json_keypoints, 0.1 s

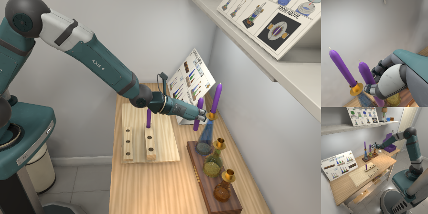R 693 228 298, 46 73 -50, 85 -53 0, 14, tips 15 32 124, 20 60 125, 4 60 125. Base. Camera 634 -458 793, -10 80 -59, 98 17 7
{"arm": {"points": [637.8, 140.5, 357.9, 678.9, 237.3, 297.8, 707.5, 219.3, 297.7], "thumb": [15.2, 31.6, 124.3], "index": [20.5, 60.3, 125.1], "middle": [4.0, 60.5, 124.9]}, "base": [0.0, 0.0, 0.000]}

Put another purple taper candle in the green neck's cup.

{"arm": {"points": [681.4, 122.0, 384.2, 732.6, 212.9, 324.1, 749.3, 201.2, 324.0], "thumb": [17.4, 52.9, 116.8], "index": [20.0, 46.0, 119.5], "middle": [4.4, 53.4, 122.0]}, "base": [0.1, 0.0, 0.000]}
